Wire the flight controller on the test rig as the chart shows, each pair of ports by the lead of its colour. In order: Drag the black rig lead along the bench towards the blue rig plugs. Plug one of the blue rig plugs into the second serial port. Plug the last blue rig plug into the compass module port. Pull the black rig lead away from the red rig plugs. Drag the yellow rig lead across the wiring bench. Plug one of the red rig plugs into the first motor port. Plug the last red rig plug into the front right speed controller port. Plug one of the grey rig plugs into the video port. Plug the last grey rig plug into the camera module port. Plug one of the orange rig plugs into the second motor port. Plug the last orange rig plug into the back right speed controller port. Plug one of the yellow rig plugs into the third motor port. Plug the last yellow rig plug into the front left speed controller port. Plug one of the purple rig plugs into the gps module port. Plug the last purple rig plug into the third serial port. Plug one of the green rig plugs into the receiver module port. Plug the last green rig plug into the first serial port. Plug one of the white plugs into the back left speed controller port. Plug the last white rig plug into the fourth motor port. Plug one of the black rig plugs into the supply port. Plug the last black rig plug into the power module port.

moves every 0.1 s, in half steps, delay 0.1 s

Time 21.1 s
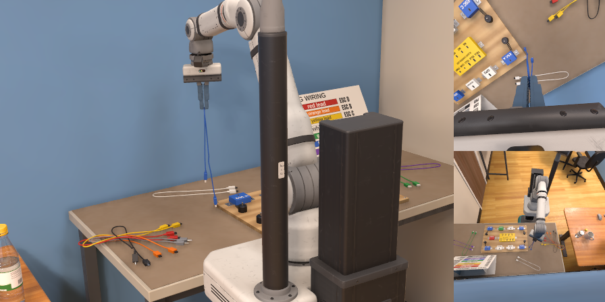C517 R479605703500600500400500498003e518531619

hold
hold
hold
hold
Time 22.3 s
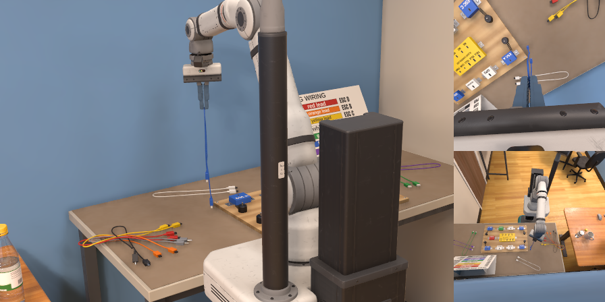C517 R479606703500600500400500498003e518531619

R470560499
R464566500
R454572499
R445576499
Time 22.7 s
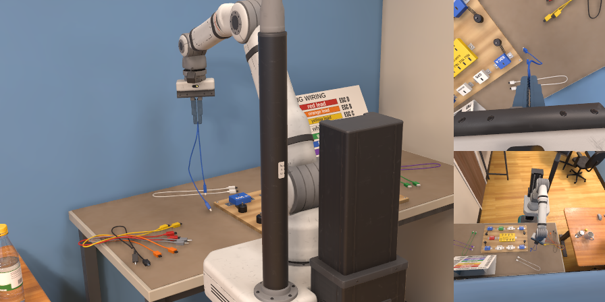C517 R473618703500600500400500498003e515534622

R433574499
R425570498
R417570499
R411574498500504502500
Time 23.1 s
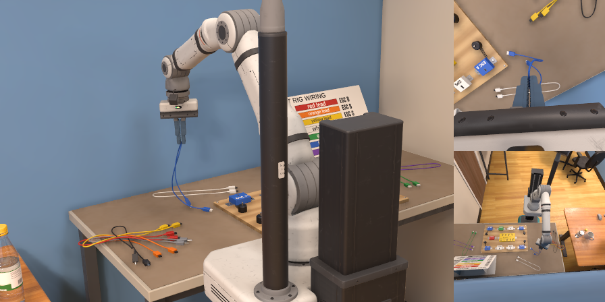C517 R459634702501600500400501498003e507540628

R407580499500522502500
R407578497502542502500
R423566498502552500500
R441550499502552500500
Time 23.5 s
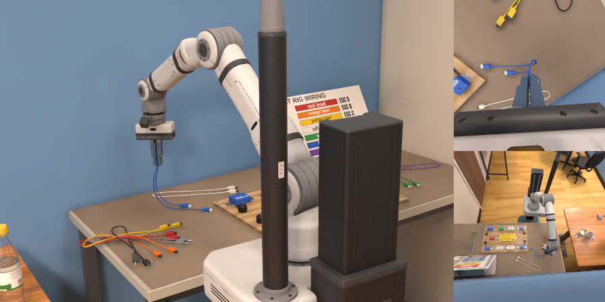C517 R440650702500600500402500518003e494550634

R451540500500552502500
R452540498500552502500
R452542498500554500500
R452542498502558500500
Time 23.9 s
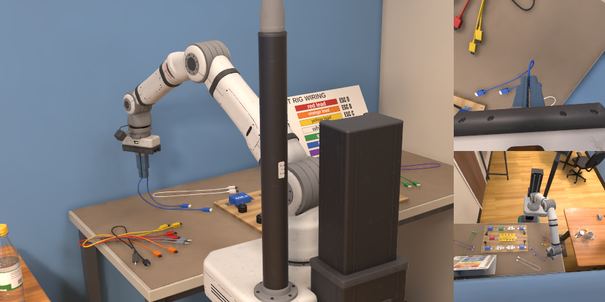C517 R429659702500600499415500553003e486559638

R451540500502560502500
R452540498502558502500
R454540499500554500500
R454538499500552500500
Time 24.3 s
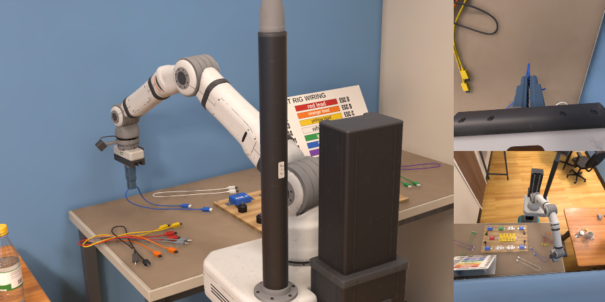C517 R419668702500600500444500583003e479568640

R454538499500550500500
R454538499502548500500
R448546498502546500500
R441550499500544502500
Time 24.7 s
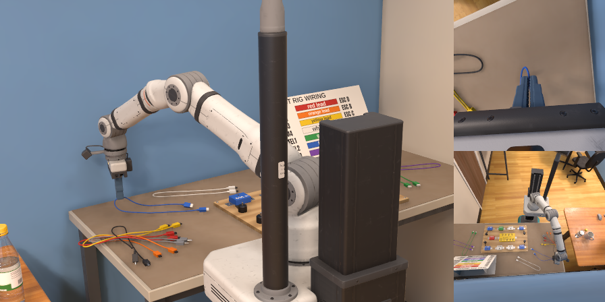C517 R410676701500600500476500597003e472579641

R449544500500532502500
R462532500500520500500
R480514499
hold
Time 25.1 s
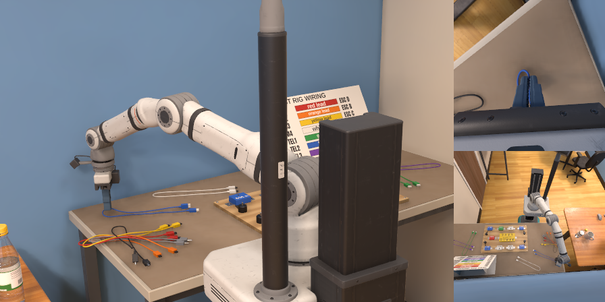C517 R400684701500600499496501600003e466593642

R500498500502500502500
R502500500
hold
hold
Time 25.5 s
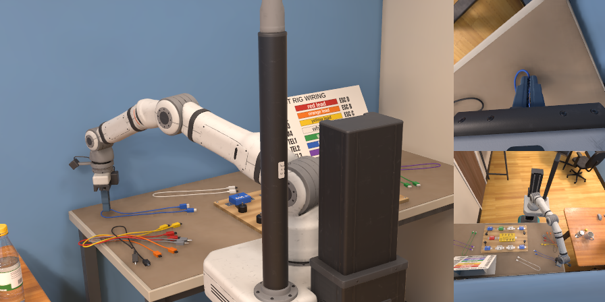C517 R400685701499600500497500600003e465593642

hold
hold
hold
hold
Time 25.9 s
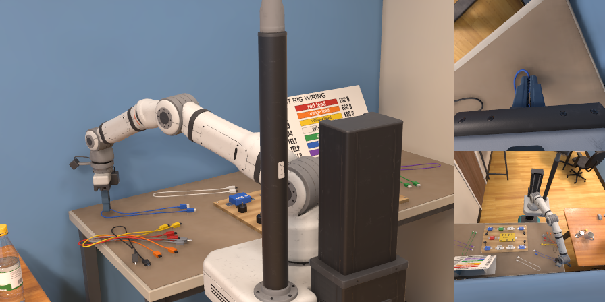C517 R400685701499600500497500600003e465593642

hold
hold
hold
hold
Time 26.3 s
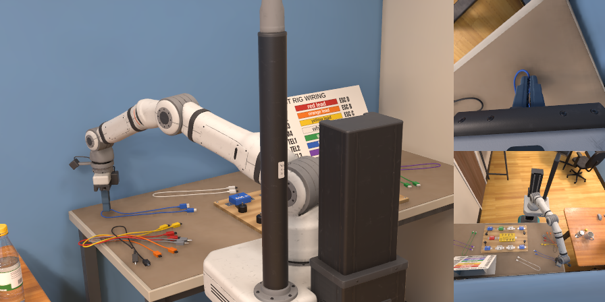C517 R400685701499600500496500600003e465593642

hold
hold
hold
hold
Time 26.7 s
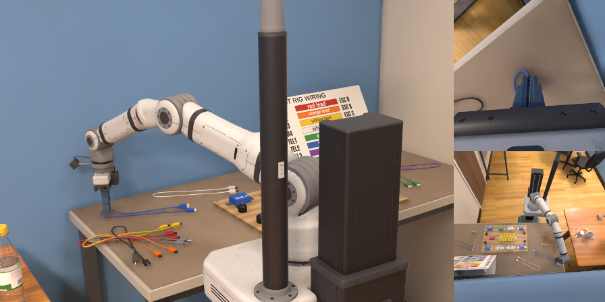C517 R400685701499600500496500600003e465593642

hold
hold
hold
hold
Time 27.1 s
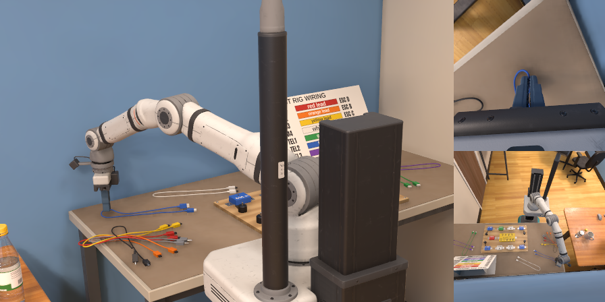C517 R400685701499600500496500600003e465593642

hold
hold
hold
hold
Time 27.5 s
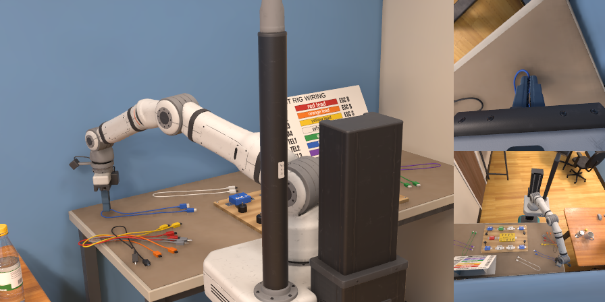C517 R400685701499600500496500600003e465593642

hold
hold
hold
R500500498500500500510
hold
